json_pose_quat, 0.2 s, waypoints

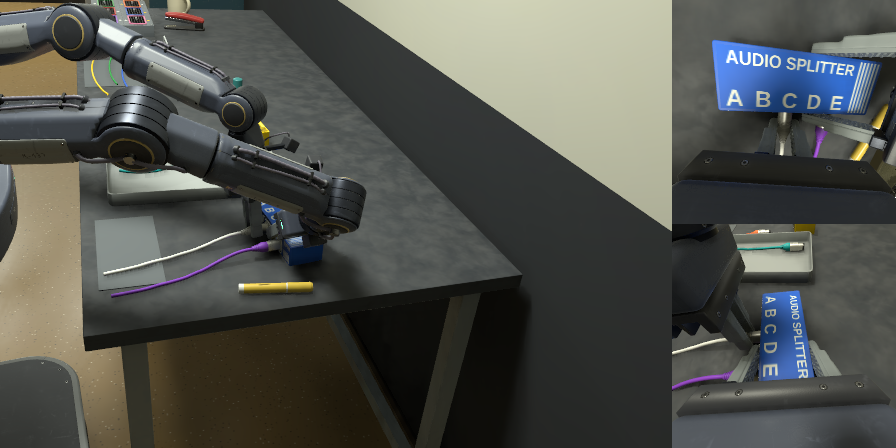R 633 -257 32, -4 76 -64, 100 5 0, 67. L 572 -225 26, 7 -15 -99, 5 -99 15, 18. Camera 247 -1177 644, 40 76 -51, 91 -41 10
{"right": {"position": [0.633, -0.257, 0.032], "rotation": [0.305, -0.626, -0.656, -0.292], "gripper": 0.067}, "left": {"position": [0.572, -0.225, 0.026], "rotation": [0.075, 0.996, 0.025, 0.034], "gripper": 0.018}}

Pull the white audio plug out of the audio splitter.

{"right": {"rotation": [0.307, -0.625, -0.656, -0.292], "gripper": 0.057}, "left": {"position": [0.566, -0.226, 0.026], "rotation": [0.077, 0.996, 0.024, 0.035], "gripper": 0.000}}
